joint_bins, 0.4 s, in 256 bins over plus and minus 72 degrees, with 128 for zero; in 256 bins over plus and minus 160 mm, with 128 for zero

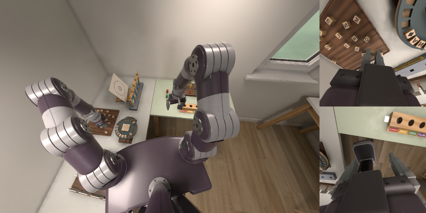R joints 4 8 31 115 0 25 -4, 358 -207 1009, 0 0 -100, 0 -100 0, 94. L joints 22 42 24 102 0 12 -89, 396 325 878, 1 0 -100, -92 -38 -1, 16. Torso joints 783. Base. Camera 9 -14 1643, 50 -12 -86, -23 -97 0

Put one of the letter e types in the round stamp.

128 128 128 128 128 128 128 255 116 104 133 153 131 121 129 0 128 128 128 128
